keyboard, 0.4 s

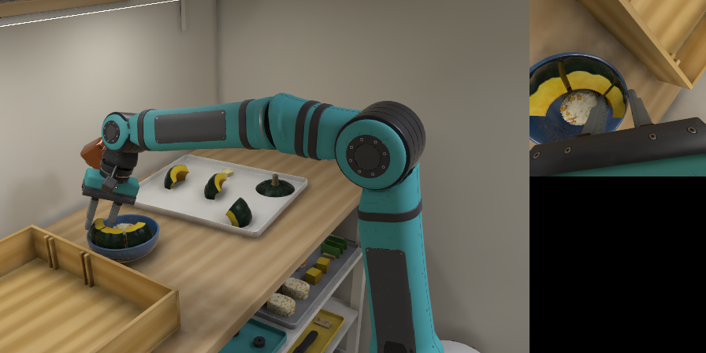R -363 593 1028, -35 93 -13, -88 -37 -30, 33. Base. Camera 668, 0 42 91, 100 -1 0

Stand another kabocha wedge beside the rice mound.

> d26 r38 w12 i1 e3 l7
